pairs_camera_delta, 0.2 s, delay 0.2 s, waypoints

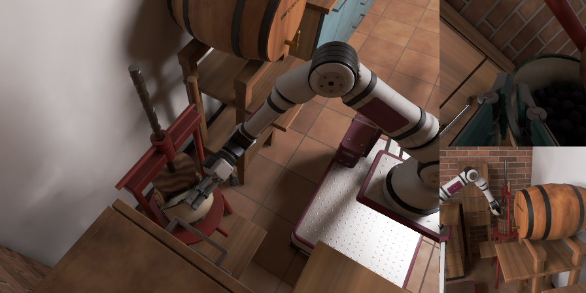R -80 157 913, -62 76 -22, -43 -8 90, 8. Camera 1785, -6 -54 -84

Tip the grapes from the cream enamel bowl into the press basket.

position x=-20 y=-31 z=+12 rotation rx=-7.4 ry=+3.9 rz=-1.6 grip=-7
